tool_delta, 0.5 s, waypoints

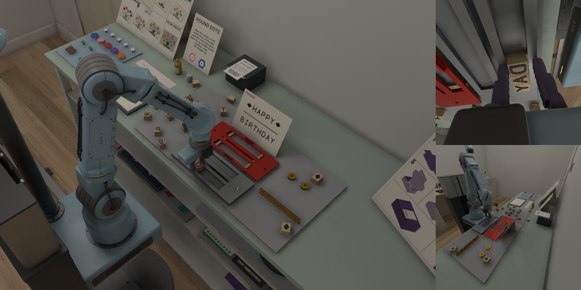R -53 1044 875, -1 100 0, -73 -1 -68, 31. Camera 1087, 0 74 67, 100 0 0

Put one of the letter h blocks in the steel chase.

R455480457501501459503
